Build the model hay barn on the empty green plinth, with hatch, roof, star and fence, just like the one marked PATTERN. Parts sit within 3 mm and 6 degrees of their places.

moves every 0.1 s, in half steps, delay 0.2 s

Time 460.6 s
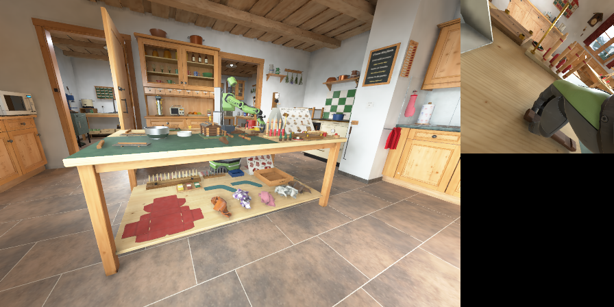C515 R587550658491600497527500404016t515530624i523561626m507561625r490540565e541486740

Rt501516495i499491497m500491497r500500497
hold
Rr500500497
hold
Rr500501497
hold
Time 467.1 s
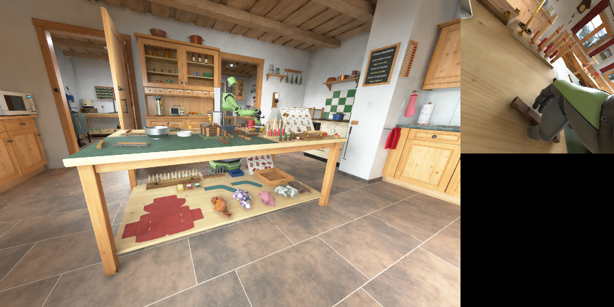C515 R575549664479598498509500400036t515521624i524572625m507572626r490540566e529501740

Rt500504500i500495500m500495500
Rt500505500m500494500
Ri500495500m500494500
Rt500504500i500495500m500494500
Rt500504500i500495500m500494500
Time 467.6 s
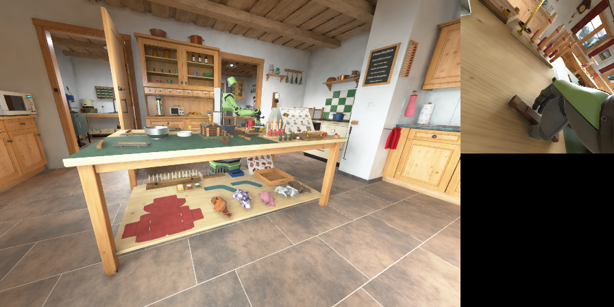C515 R574549664478598498509500400028t515525624i524568625m507568626r490540566e528501740

Rt500504500i500494500m500494500
Rt500504500i500494500m500494500
Rt499499500i500494500m500499499
Rt500503499i499498499m499497498
Rt500510497i499497498m499495497r500500498
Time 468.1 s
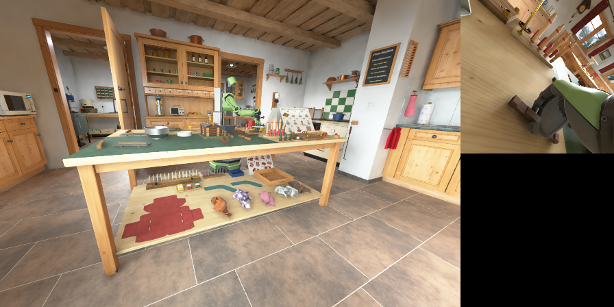C515 R574549664478598498509500400018t515528625i524561626m507560626r490540566e528501740

Rt502517496i499496498m499493498r500500497
Rt502518495i499493498m500493498
Rt501516495m500492497r500500497
Ri498492497r500500497
hold
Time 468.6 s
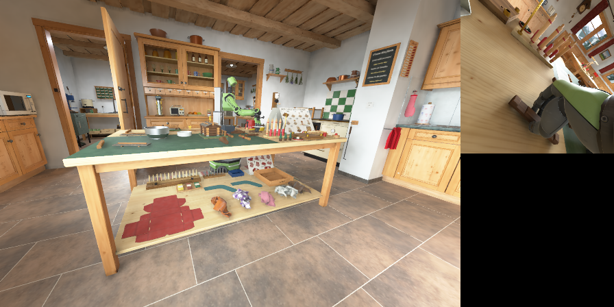C515 R574549664478598498509500400015t515530624i524561625m506560626r490540563e528501740

Rr500500497
hold
hold
Rr500501498
R503500499
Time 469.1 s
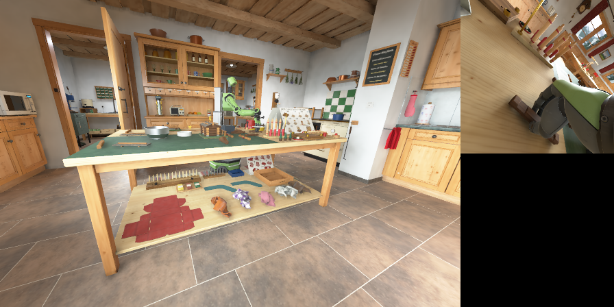C515 R574549664478598498509500400015t515530624i523560625m507560625r490541559e528501740

R503492499e503488499
R503482499r500501499e501476498
R500472500e501464498
R500462500e500456500
R502454501e501452498
R503446499e502450496
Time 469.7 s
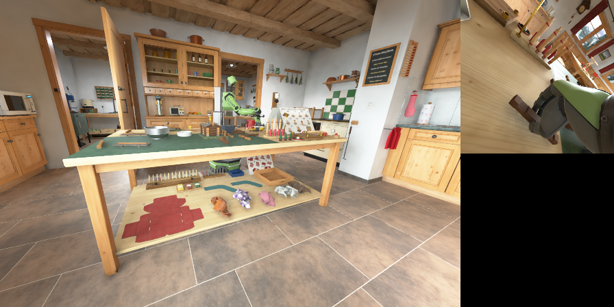C515 R574545664478598498509500400015t515530624i523560625m507560625r490542557e528497740

R501446498e502450496
R501454498e501452498
R500460500e501454498
R502460501e503454499
R502458501e503454499
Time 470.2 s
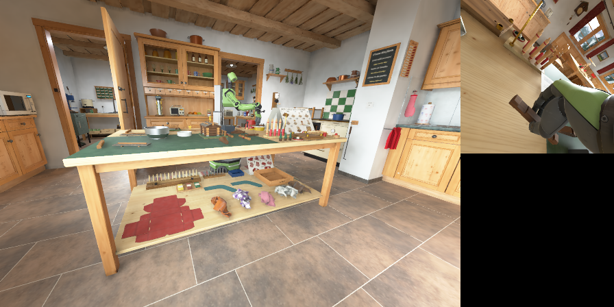C515 R574531663478597498509500400015t515530624i523560625m507560625r490542557e528483740

R500458500e503454499
R501458498e501452498
R501458498e501452498
R501458498e501452498
R500458500e501452498
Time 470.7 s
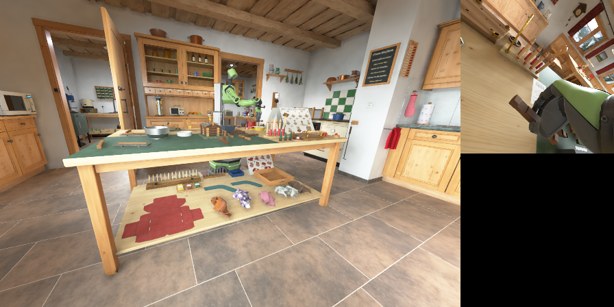C515 R574519664478597498509500400015t515530624i523560625m507560625r490542557e528471740

R500456500e501452498
R502456501e501452498
R503454499e503452499
R503458499e503454499
R500460500e501454498
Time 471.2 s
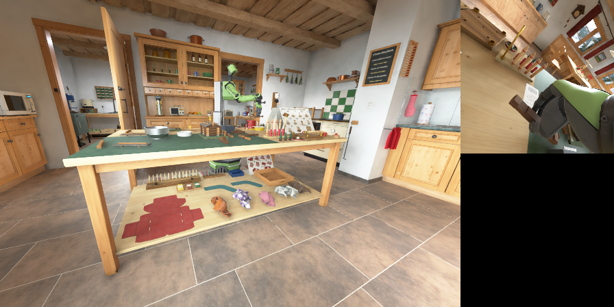C515 R574508664478597498509500400015t515530624i523560625m507560625r490542557e528461740

R500462500e500454500
R500466500e502454501
R501476498e502462501
R501488498e503478499
R503498499
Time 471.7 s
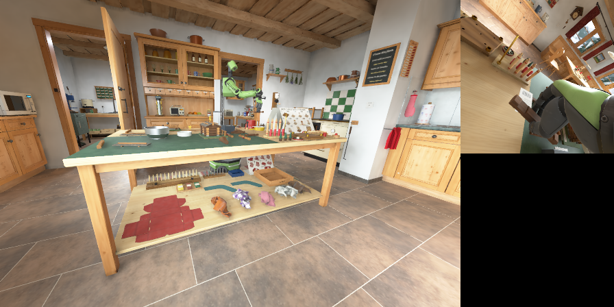C515 R574497664478597498509500400015t515530624i523560625m507560625r490542557e528450740

hold
hold
hold
hold
B497500502
B491500506
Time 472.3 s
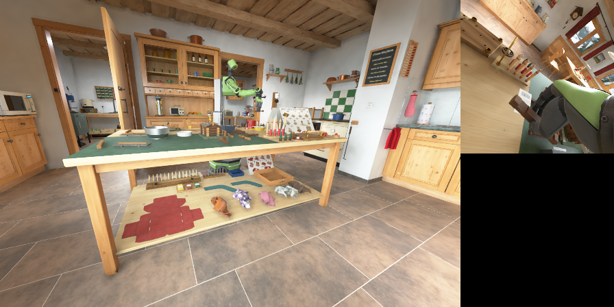C515 R574495664478598498509500400015t515530624i523560625m507560625r490542557e528447740

Rt500515496i500493498r500501499 B483500511
B475500516
B467499521
R499498502 B460499526
B453499529
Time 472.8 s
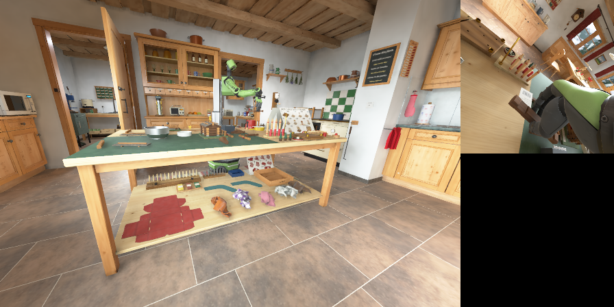C515 R573496667478597497511500401015t515530624i524560625m507560625r490543556e525447742

R500502500 B448499532
B442498537
B437498540
B433497541
R500504489 B430497544
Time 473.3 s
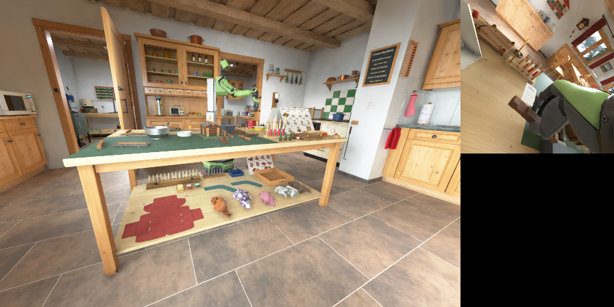C515 R569495681478597495522500403015t515530624i525560625m507560625r490543556e512447750

B427497545
B426497545
R508522467 B425497546
B426497546
B427497545
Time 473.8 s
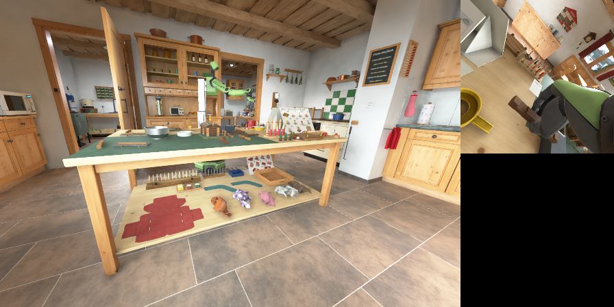C515 R557494701480598491538500407015t515530624i525560625m507560625r490543556e494445759

B429497545
B432497543
B435497540
Rt502516495 B440497536
B446498533
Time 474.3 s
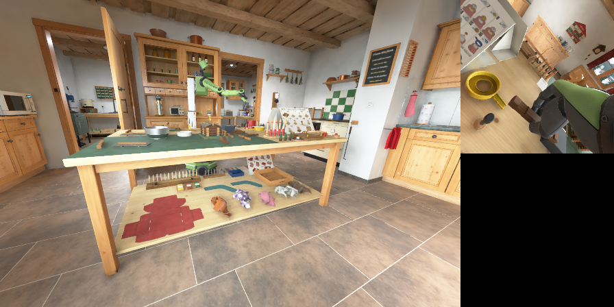C515 R542494720482598488554500416015t515530624i525560625m507560625r490543556e468445766

R518504495 B452498528
B457498525
B464499521
B472499516
R517508490 B480499512
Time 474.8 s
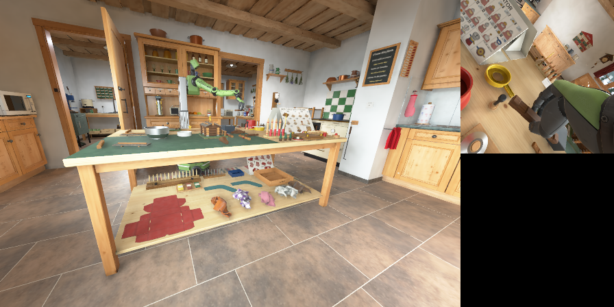C515 R531495730483598486563500423015t515530624i525560625m507560625r490543556e453444767

B487499508
hold
B501499496
B505499489
B506499481
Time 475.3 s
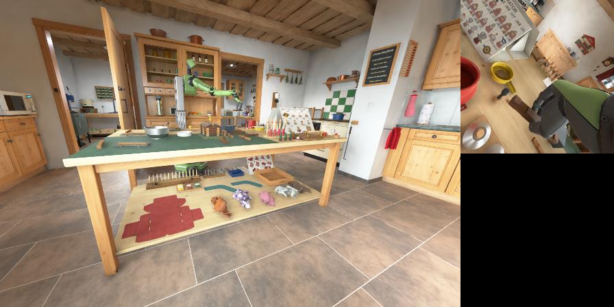C515 R526495732484598485565500424015t515530624i525560625m507560625r490543556e449444767

B508499473
R513504491 B510499465
R514506489 B513499457
B514499450
B516499443
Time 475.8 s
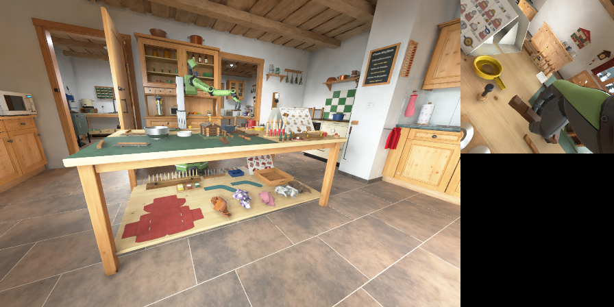C515 R519494715482597487557500418015t515530624i525560625m507560625r490543556e444444757

R514506489 B518498437
B520498431
R513506486 B520498428
B521498425
B522498420
